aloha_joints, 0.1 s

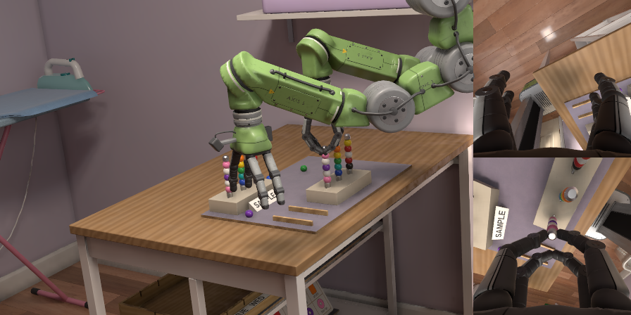R joints -38 -8 68 53 121 146 -41, 425 74 148, 1 0 -100, -94 -35 -1, 10, tips 18 -12 146, 18 13 146, -18 6 143, -18 -5 143. L joints 36 -15 70 61 112 157 -137, 409 435 157, 0 0 -100, 84 -54 0, 126, tips 18 74 147, 18 -74 147, -18 -74 147, -18 74 147. Torso joints 691. Base. Camera -432 1773 676, 53 -80 -27, -85 -52 -11
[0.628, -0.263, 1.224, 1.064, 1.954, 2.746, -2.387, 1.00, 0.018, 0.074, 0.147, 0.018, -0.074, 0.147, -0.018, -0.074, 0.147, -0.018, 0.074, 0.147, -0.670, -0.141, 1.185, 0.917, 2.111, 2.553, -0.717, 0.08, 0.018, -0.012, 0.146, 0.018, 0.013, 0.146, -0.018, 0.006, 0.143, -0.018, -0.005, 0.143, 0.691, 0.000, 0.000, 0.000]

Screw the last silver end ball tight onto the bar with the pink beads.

[0.627, -0.263, 1.224, 1.063, 1.954, 2.746, -2.387, 1.00, 0.018, 0.074, 0.147, 0.018, -0.074, 0.147, -0.018, -0.074, 0.147, -0.018, 0.074, 0.147, -0.656, -0.067, 1.059, 0.999, 2.062, 2.618, -0.268, 0.00, 0.018, 0.002, 0.139, 0.018, -0.008, 0.136, -0.018, -0.007, 0.137, -0.018, 0.008, 0.137, 0.691, 0.000, 0.000, 0.000]
